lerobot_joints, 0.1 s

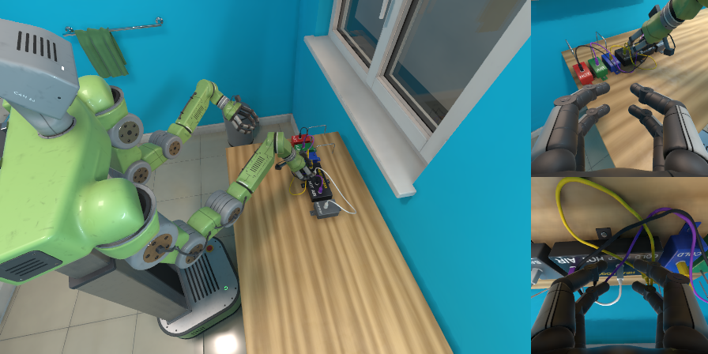R joints -26 17 45 43 4 -96 -16, 687 -15 75, 55 -19 -81, 34 94 1, 36, tips 18 -24 146, 18 28 147, -18 27 146, -18 -24 146. L joints 34 -16 84 40 98 -120 58, 563 272 173, 51 -66 -55, -79 -61 0, 28, tips 18 22 147, 18 -21 146, -18 -22 146, -18 22 146. Torso joints 603. Base. Camera 232 -520 924, 26 54 -80, 88 -47 -3
{"right_j1.pos": -26.2, "right_j2.pos": 17.4, "right_j3.pos": 45.5, "right_j4.pos": 42.7, "right_j5.pos": 4.1, "right_j6.pos": -95.7, "right_j7.pos": -15.6, "right_grip.pos": 28, "right_thumb_x.pos": 18.4, "right_thumb_y.pos": -23.9, "right_thumb_z.pos": 146.5, "right_index_x.pos": 18.4, "right_index_y.pos": 27.7, "right_index_z.pos": 146.7, "right_middle_x.pos": -18.4, "right_middle_y.pos": 26.6, "right_middle_z.pos": 146.3, "right_ring_x.pos": -18.4, "right_ring_y.pos": -23.7, "right_ring_z.pos": 146.4, "left_j1.pos": 34.3, "left_j2.pos": -15.8, "left_j3.pos": 84.4, "left_j4.pos": 39.7, "left_j5.pos": 98.2, "left_j6.pos": -119.7, "left_j7.pos": 58.0, "left_grip.pos": 22, "left_thumb_x.pos": 18.5, "left_thumb_y.pos": 22.1, "left_thumb_z.pos": 146.6, "left_index_x.pos": 18.4, "left_index_y.pos": -21.5, "left_index_z.pos": 146.4, "left_middle_x.pos": -18.4, "left_middle_y.pos": -22.0, "left_middle_z.pos": 146.5, "left_ring_x.pos": -18.4, "left_ring_y.pos": 22.1, "left_ring_z.pos": 146.5, "t1.pos": 603.4, "forward.pos": 0.0, "left.pos": 0.0, "turn_left.pos": 0.0}

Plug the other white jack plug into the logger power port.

{"right_j1.pos": -27.2, "right_j2.pos": 11.1, "right_j3.pos": 53.7, "right_j4.pos": 47.9, "right_j5.pos": 9.9, "right_j6.pos": -103.6, "right_j7.pos": -18.3, "right_grip.pos": 52, "right_thumb_x.pos": 18.4, "right_thumb_y.pos": -38.7, "right_thumb_z.pos": 146.4, "right_index_x.pos": 18.4, "right_index_y.pos": 42.2, "right_index_z.pos": 146.1, "right_middle_x.pos": -18.4, "right_middle_y.pos": 45.5, "right_middle_z.pos": 145.9, "right_ring_x.pos": -18.4, "right_ring_y.pos": -39.5, "right_ring_z.pos": 146.4, "left_j1.pos": 34.4, "left_j2.pos": -15.9, "left_j3.pos": 84.6, "left_j4.pos": 39.8, "left_j5.pos": 98.2, "left_j6.pos": -119.7, "left_j7.pos": 58.0, "left_grip.pos": 22, "left_thumb_x.pos": 18.5, "left_thumb_y.pos": 22.2, "left_thumb_z.pos": 146.6, "left_index_x.pos": 18.4, "left_index_y.pos": -22.0, "left_index_z.pos": 146.2, "left_middle_x.pos": -18.4, "left_middle_y.pos": -22.5, "left_middle_z.pos": 146.6, "left_ring_x.pos": -18.4, "left_ring_y.pos": 22.4, "left_ring_z.pos": 146.7, "t1.pos": 603.5, "forward.pos": -0.1, "left.pos": 0.0, "turn_left.pos": 0.0}
